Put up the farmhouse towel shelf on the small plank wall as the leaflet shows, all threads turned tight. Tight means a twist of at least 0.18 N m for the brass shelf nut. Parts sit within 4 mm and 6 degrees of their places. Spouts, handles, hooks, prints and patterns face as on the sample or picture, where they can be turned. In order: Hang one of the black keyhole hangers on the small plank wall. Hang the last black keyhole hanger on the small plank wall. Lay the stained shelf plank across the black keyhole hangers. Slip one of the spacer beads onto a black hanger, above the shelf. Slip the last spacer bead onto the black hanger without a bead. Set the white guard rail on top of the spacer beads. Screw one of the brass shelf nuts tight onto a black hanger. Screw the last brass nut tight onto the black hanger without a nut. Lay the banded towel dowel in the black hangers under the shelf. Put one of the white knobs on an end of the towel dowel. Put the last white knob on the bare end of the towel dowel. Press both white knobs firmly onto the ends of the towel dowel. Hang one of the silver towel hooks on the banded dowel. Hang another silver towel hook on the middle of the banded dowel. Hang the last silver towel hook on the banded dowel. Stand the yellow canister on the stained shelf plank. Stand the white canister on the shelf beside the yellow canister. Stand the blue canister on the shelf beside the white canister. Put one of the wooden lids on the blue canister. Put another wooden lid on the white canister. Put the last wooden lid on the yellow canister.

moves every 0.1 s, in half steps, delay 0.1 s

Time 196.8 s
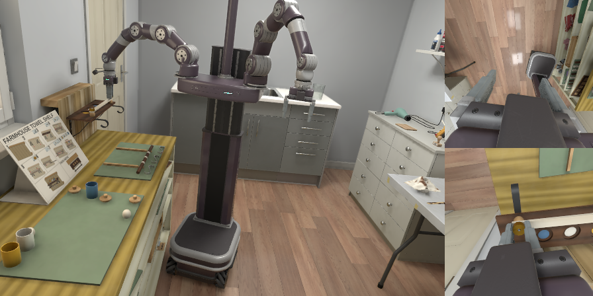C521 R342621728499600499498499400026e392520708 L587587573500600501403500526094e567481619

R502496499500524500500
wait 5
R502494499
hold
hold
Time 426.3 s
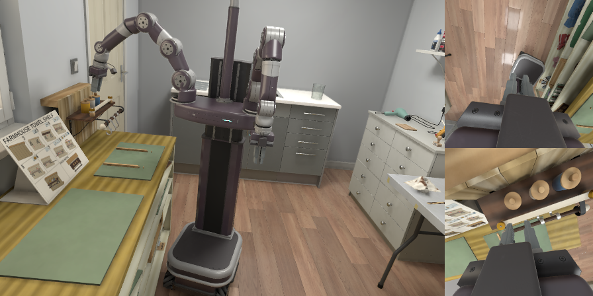C521 R344599672478598503516500599025e414507659 L551633556501600501400501500014e551509579

R570478500
R549484501
R530490501
R515496501
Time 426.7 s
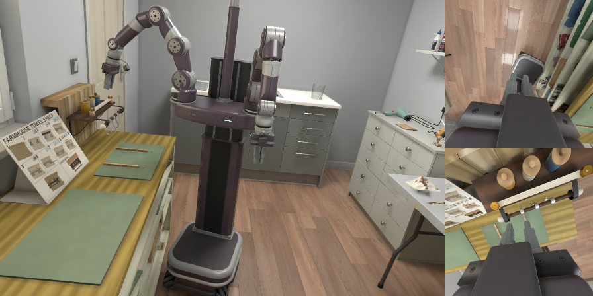C521 R359594672478598503516500599025e427499657 L551633556501600501400501500014e551509579

hold
hold
R500498500
hold
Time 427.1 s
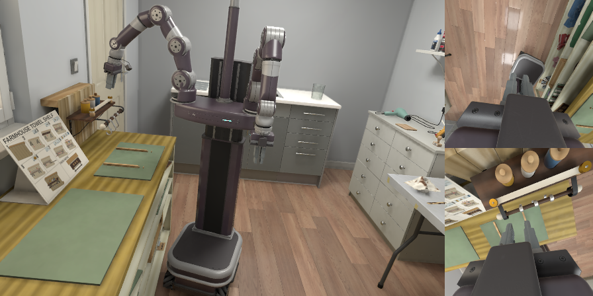C521 R361594672479598503516500599025e428499657 L551633556501600501400501500014e551509579

hold
hold
hold
hold
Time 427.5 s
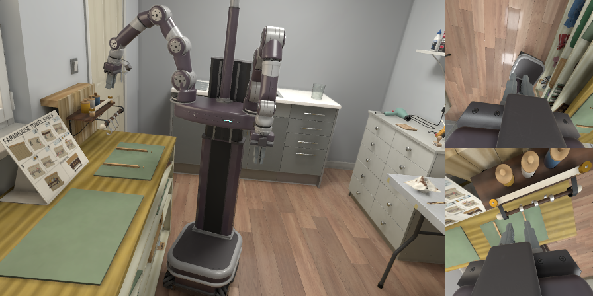C521 R361594672479598503516500599025e428499657 L551633556501600501400501500014e551509579

hold
hold
hold
hold
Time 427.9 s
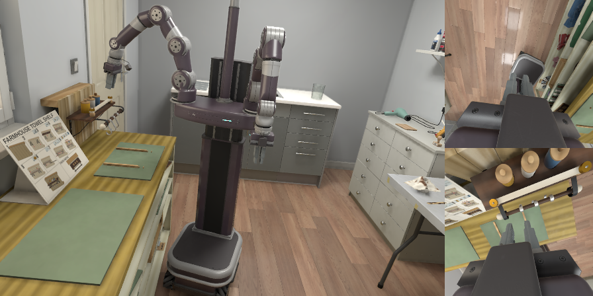C521 R361594672479598503516500599025e428499657 L551633556501600501400501500014e551509579

done
